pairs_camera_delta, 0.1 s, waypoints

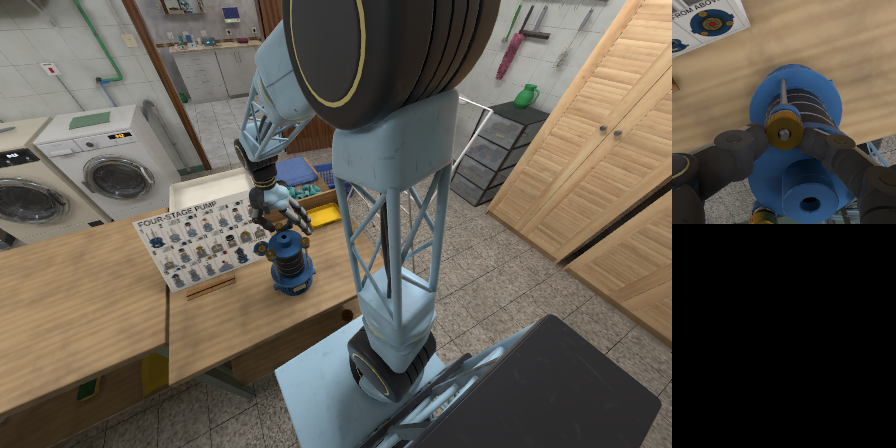R -196 9 762, 1 69 72, 100 -6 5, 20, tips 0 -23 175, 30 99 175, 0 20 177, -30 101 174. Base. Camera 1631, 0 -68 -73

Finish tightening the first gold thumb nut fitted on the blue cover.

position x=-1 y=-4 z=+4 rotation rx=+0.5 ry=+4.7 rz=+5.8 grip=-15 thumb thumb_x=+0 thumb_y=-1 thumb_z=+0 index index_x=+0 index_y=+0 index_z=+0 middle middle_x=+0 middle_y=+1 middle_z=+0 ring ring_x=+0 ring_y=+2 ring_z=-1 | base forward=+0 left=+0 turn_left=+0.0
